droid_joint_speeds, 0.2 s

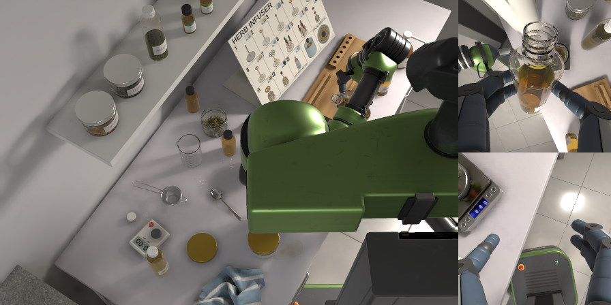R joints -24 -21 96 41 -39 86, 393 -61 50, 45 0 -89, -9 -99 -4, 100, tips 0 -59 146, 12 58 147, -12 58 147. L joints -32 28 81 -32 -107 -137, 523 -1 273, -36 17 -92, 85 48 -24, 41, tips 0 28 144, 12 -30 146, -12 -30 146. Torso joints 751. Base. Camera -367 270 1588, 49 4 -87, 1 -100 -5

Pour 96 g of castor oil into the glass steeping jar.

[0.00, 0.00, 0.00, 0.00, 0.00, 0.00, 0.21, 0.000, 0.000, 0.000, 0.000, 0.000, 0.000, 0.000, 0.000, 0.000, -0.05, 0.03, -0.66, 0.07, 0.57, 0.32, 0.79, 0.000, 0.000, 0.000, 0.000, 0.000, 0.000, 0.000, 0.000, 0.000, 0.000, 0.000, 0.000, 0.00]
